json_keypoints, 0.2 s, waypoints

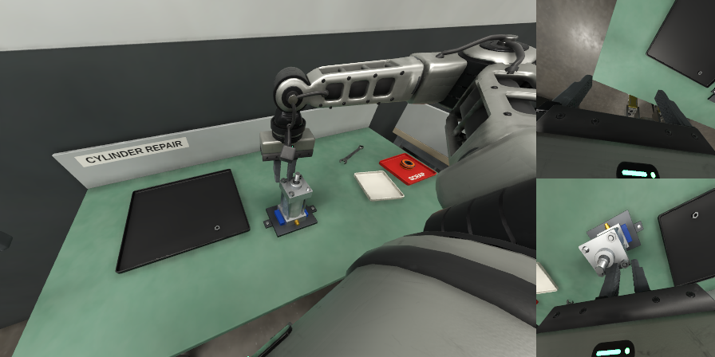R 363 -256 158, 0 0 -100, 41 91 0, 22. L 395 257 253, 0 0 -100, 0 -100 0, 110. Base. Head -33 45. Camera 108 -44 478, 59 -39 -71, -54 -84 0
{"right": {"points": [363.2, -256.9, 278.1, 354.5, -275.4, 158.0, 371.4, -237.5, 158.1]}, "left": {"points": [394.7, 256.8, 372.7, 394.7, 191.8, 252.7, 394.7, 321.8, 252.7]}, "base": [0.0, 0.0, 0.000], "head": [-0.575, 0.784]}

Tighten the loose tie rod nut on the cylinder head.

{"right": {"points": [363.8, -254.6, 277.4, 364.0, -275.7, 157.3, 362.7, -232.9, 157.4]}, "left": {"points": [394.8, 256.8, 372.8, 394.9, 191.8, 252.8, 394.8, 321.8, 252.8]}, "head": [-0.573, 0.784]}
